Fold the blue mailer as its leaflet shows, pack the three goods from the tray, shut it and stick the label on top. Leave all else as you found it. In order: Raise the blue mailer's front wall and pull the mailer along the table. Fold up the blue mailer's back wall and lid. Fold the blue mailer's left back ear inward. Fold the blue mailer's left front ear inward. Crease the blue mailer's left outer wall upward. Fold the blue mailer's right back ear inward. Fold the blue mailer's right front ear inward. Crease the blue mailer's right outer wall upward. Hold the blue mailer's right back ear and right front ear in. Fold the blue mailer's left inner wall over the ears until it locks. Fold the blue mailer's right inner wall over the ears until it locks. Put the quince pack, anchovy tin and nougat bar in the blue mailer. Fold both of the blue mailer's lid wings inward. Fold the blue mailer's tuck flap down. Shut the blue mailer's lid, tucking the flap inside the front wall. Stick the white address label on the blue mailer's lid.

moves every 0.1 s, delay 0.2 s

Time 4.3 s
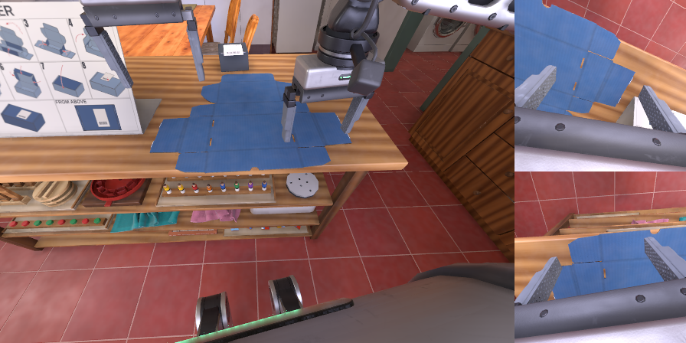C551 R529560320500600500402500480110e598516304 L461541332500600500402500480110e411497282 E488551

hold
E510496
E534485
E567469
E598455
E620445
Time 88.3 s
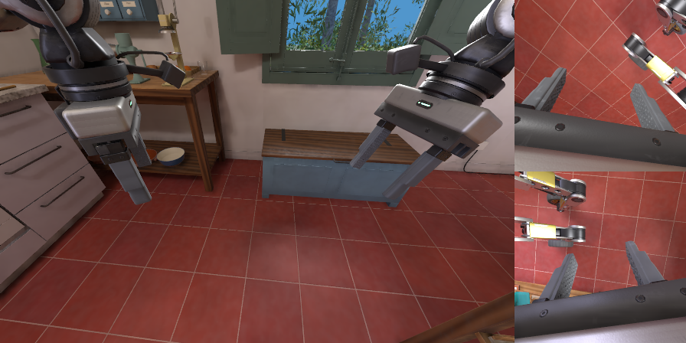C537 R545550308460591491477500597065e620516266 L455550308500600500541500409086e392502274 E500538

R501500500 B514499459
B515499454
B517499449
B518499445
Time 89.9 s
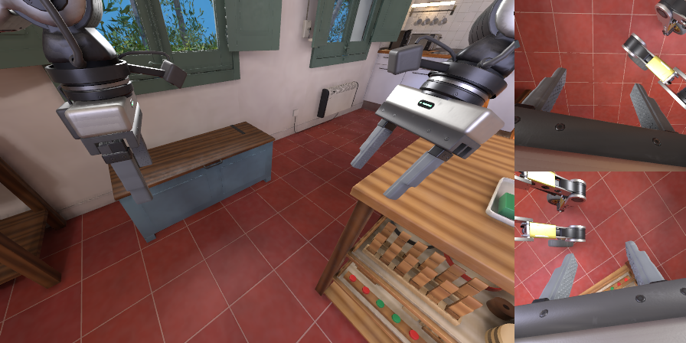C537 R546550308460591491477500597065e620516266 L456550308500600500541500409086e392501275 E500538

B528498415
B528498416
B527498418
B527498420
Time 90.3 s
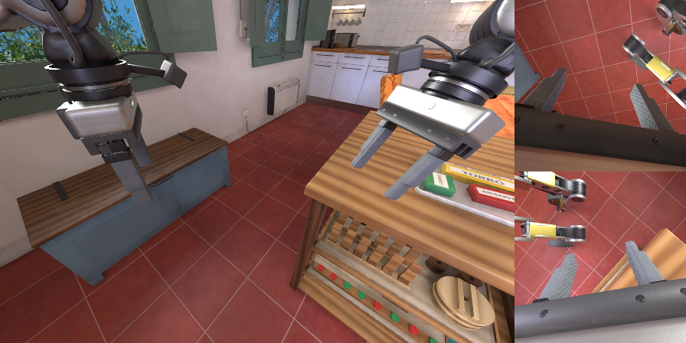C537 R546550308460591491477500597065e620516266 L456550308500600500541500409086e392501275 E500538

R500500500 B526498422
B525498424
B524498427
B523498431
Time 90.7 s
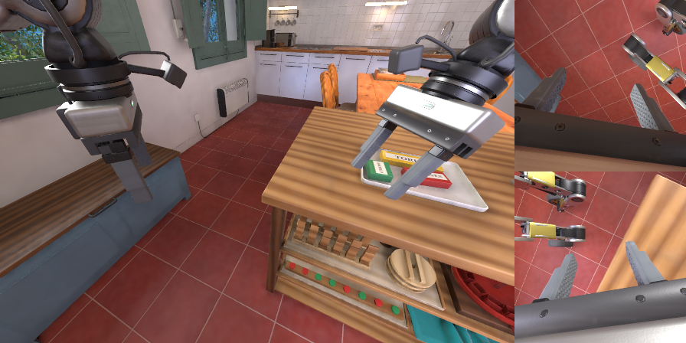C537 R546550308460591491477500597065e620516266 L456550308500600500541500409086e392501275 E500538

B522499435
B520499438
B519499443
B517499448
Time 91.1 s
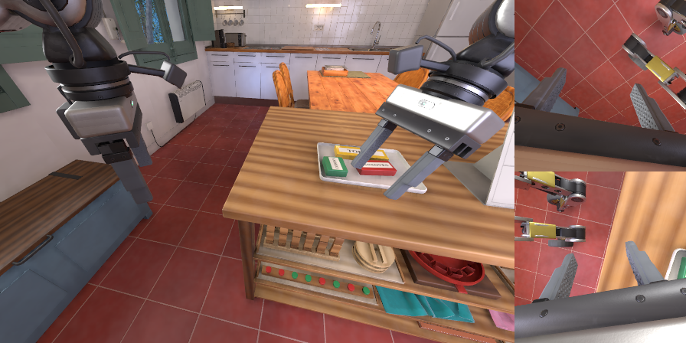C537 R546550308460591491477500597065e620516266 L456550308500600500541500409086e392501275 E500538

B516500453
R499500500 B514500458
L499500500 B512499464
B510499470
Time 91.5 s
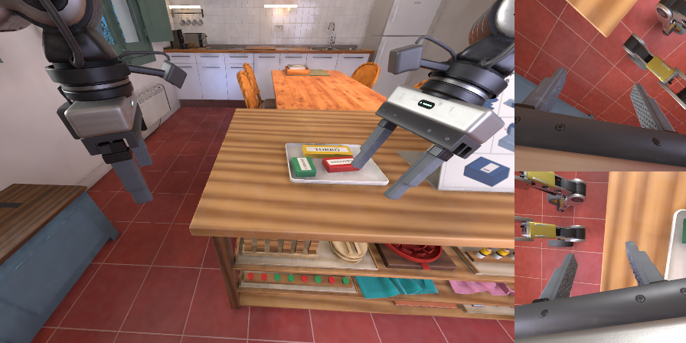C537 R546550308460591491477500597065e620516266 L456550308500600500541500409086e392501275 E500538

B508500475
B506500481
B504500488
R499500500 L500500499 B502500494
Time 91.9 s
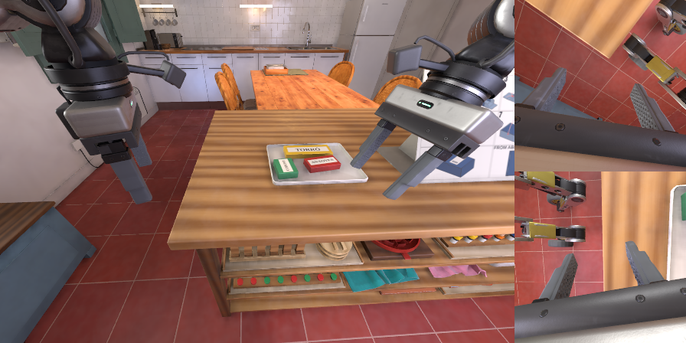C537 R545550308460591491477500597065e620516266 L455550308500600500541500409086e392502274 E500538

hold
hold
hold
hold
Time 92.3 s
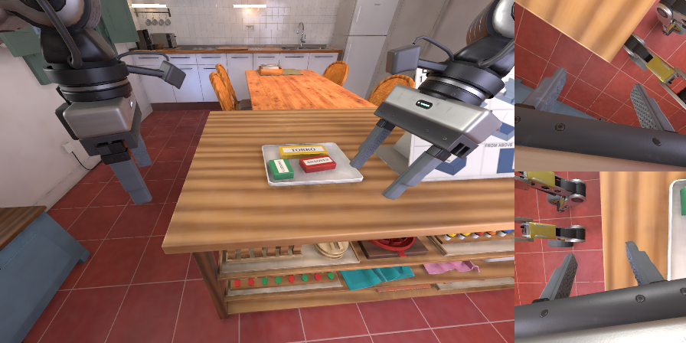C537 R545550308460591491477500597065e620516266 L455550308500600500541500409086e392502274 E500538

E497500
E482500
E459500
E444500
E448500
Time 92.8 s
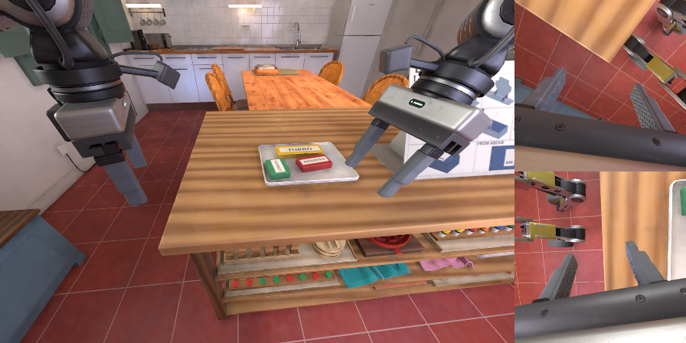C537 R540550311461591488471500596065e617516274 L450550305500600500547500412086e389502267 E496538

hold
hold
hold
hold
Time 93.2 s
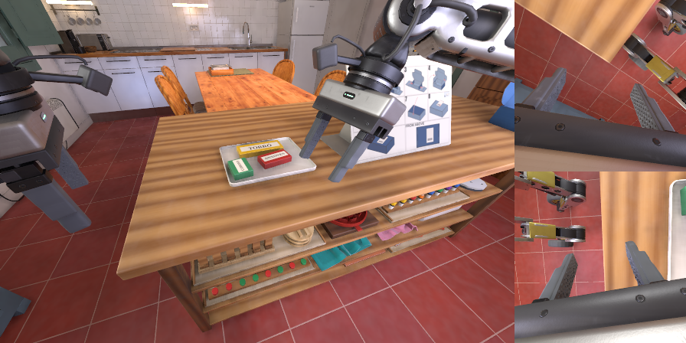C537 R525550316463591481454500589065e608516294 L438550295500600500562500421086e385502247 E486538

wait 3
B503500501
B514500505
B526500509
B530500510
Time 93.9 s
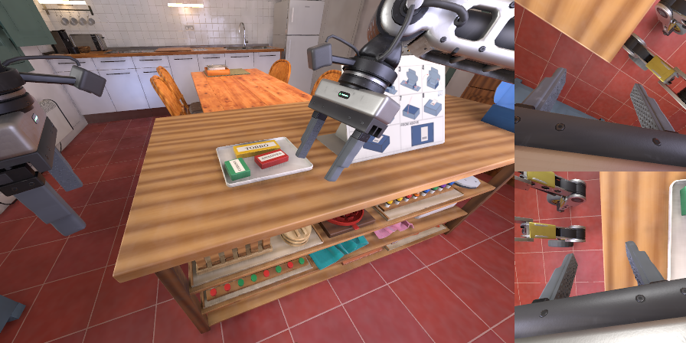C537 R525550317464591481454500589065e607516296 L438550295500600500562500422086e384502248 E486538

B522500507
hold
hold
hold
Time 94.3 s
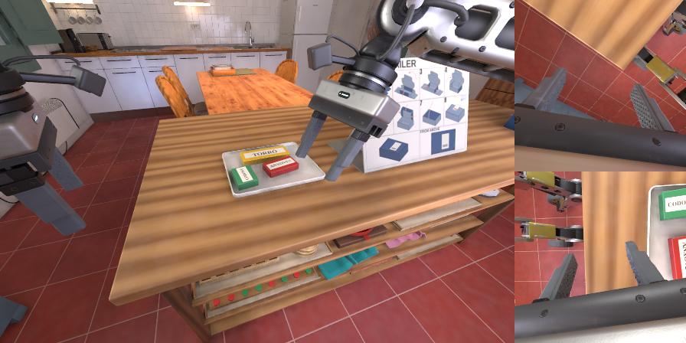C537 R525550316464591481454500589065e607516294 L438550295500600500562500422086e385502246 E486538

hold
hold
hold
L517501516501502499496
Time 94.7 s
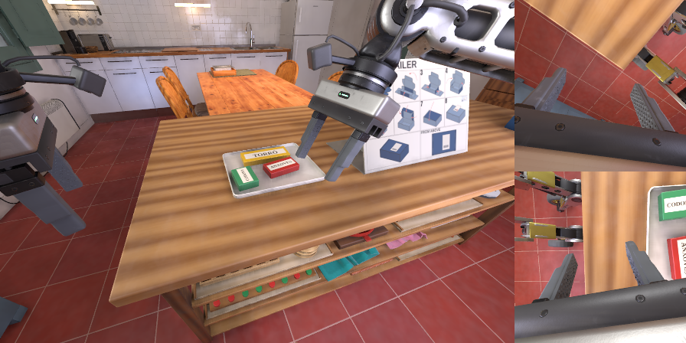C537 R525550317464591481454500589065e607516294 L438550295500600500562500422086e385502247 E486538

L534503533501503498500
L542505540501504498500
L541505539502504497500
L540506539502504497500e534497535
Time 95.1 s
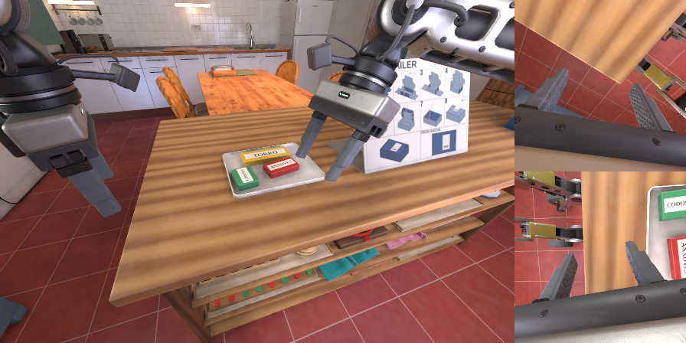C537 R525550316464591481454500589065e607516294 L449551306502600501559499419082e393499259 E486538

L540507540502505497500
L541508540503505496500
L541509539503505496500
L540512538503506496500
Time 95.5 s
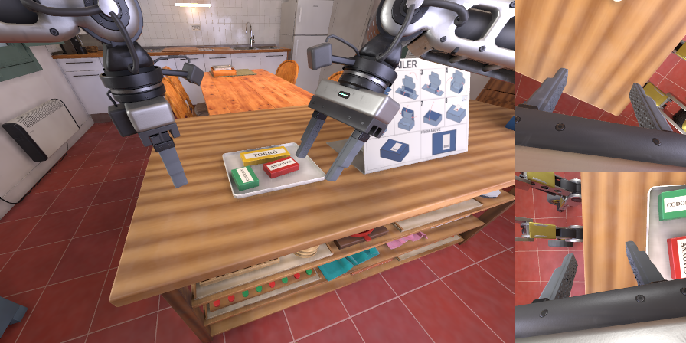C537 R525550317464591481454500589065e607516294 L467554323507600503554499416082e409500274 E486538

L540515538503507495500
L538519538504508495500
L535523535504508495500
L526528526504507495500
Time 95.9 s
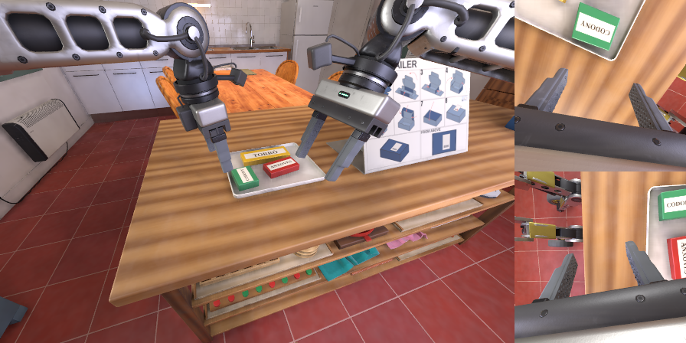C537 R525550317464591481454500589065e607516294 L484560339514599506545499411082e425507286 E486538

L516530516503505497500
L507519508
L502507503
hold
